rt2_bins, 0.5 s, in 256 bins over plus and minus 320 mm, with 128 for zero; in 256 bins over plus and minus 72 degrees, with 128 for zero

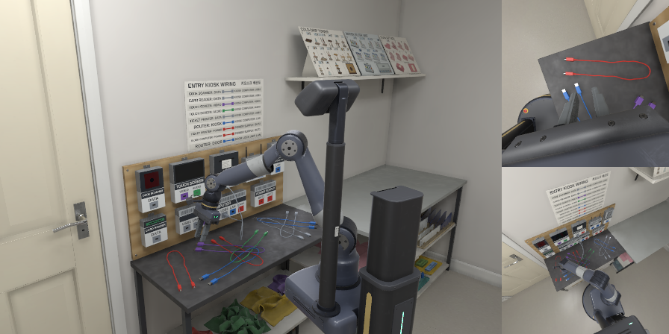R 411 401 176, 3 32 -95, 97 22 11, 28. Base. Camera -828 842 820, 85 -46 -27, -48 -88 0

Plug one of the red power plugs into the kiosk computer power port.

0 121 150 115 142 133 182 191 128 128 128
